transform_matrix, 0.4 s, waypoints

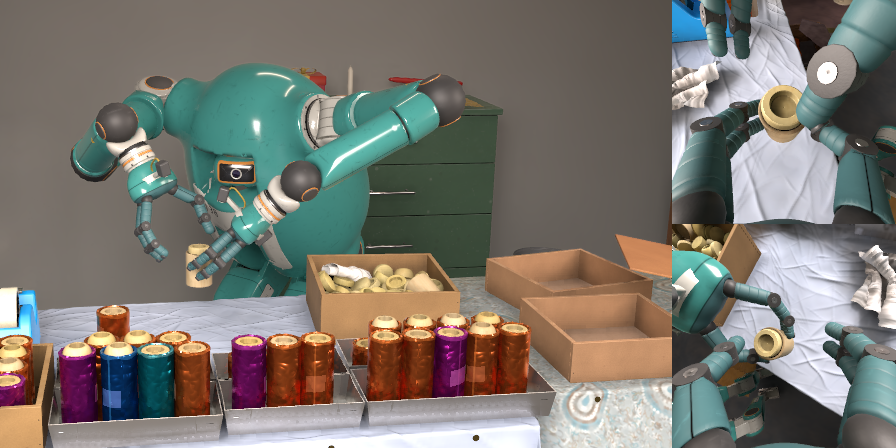R 535 219 147, -9 56 -82, 93 -24 -27, 89, tips 0 -53 146, 12 52 146, -12 53 147. L 503 231 95, 41 -63 -66, -84 -55 0, 39, tips 0 28 145, 12 -27 146, -12 -28 146. Camera 1896 1409 644, -81 -52 -25, -55 84 2
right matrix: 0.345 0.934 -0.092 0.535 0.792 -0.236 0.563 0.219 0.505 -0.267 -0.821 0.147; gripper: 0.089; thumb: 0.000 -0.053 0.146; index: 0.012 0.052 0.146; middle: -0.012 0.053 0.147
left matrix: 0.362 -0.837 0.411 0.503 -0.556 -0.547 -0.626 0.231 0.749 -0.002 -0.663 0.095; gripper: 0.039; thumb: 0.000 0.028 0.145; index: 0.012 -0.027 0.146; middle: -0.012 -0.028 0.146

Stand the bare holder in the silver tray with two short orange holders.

right matrix: 0.537 0.806 -0.247 0.540 0.700 -0.263 0.664 0.215 0.471 -0.530 -0.706 0.133; gripper: 0.090; thumb: 0.000 -0.054 0.146; index: 0.012 0.053 0.146; middle: -0.012 0.054 0.146
left matrix: 0.362 -0.837 0.411 0.503 -0.556 -0.547 -0.626 0.231 0.749 -0.002 -0.663 0.096; gripper: 0.024; thumb: 0.000 -0.003 0.132; index: 0.012 -0.004 0.138; middle: -0.012 -0.003 0.138
